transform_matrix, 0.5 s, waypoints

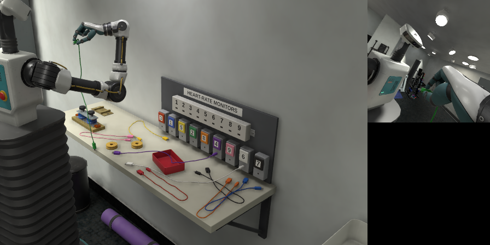R 295 -85 1419, -57 49 -66, -35 58 73, 0, tips 16 36 124, 16 56 125, 6 45 63, -10 43 56, -22 42 51. Base. Camera -1048 -1478 1829, 79 47 -41, 52 -86 1
matrix: -0.748 -0.349 -0.565 0.295 -0.645 0.583 0.494 -0.085 0.157 0.734 -0.661 1.419; gripper: 0.000; thumb: 0.016 0.036 0.124; index: 0.016 0.056 0.125; middle: 0.006 0.045 0.063; ring: -0.010 0.043 0.056; little: -0.022 0.042 0.051
base: 0.000 0.000 0.000

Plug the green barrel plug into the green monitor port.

matrix: -0.711 -0.276 -0.647 0.325 -0.678 0.512 0.527 -0.055 0.186 0.813 -0.552 1.425; thumb: 0.019 0.067 0.109; index: 0.022 0.028 0.110; little: -0.021 0.042 0.051
base: 0.000 0.000 -0.001
